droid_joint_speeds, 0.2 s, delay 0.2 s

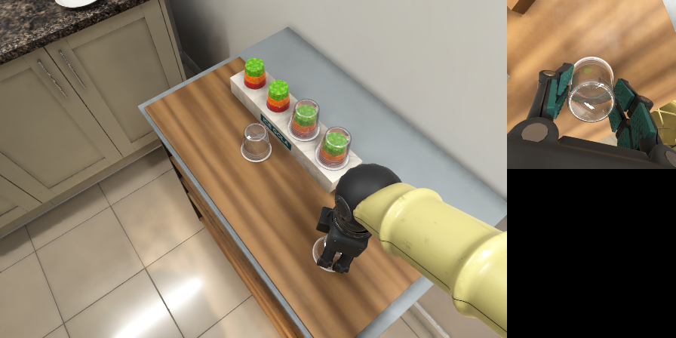R joints 152 38 22 126 -59 -53 -46, 580 -257 943, 0 0 -100, -100 -9 0, 60. Torso joints 551. Camera 360 -203 1566, 44 23 -87, 41 -91 -3

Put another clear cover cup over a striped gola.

[0.13, -0.02, 0.22, -0.22, 0.32, -0.36, -0.16, 0.48, 0.005]
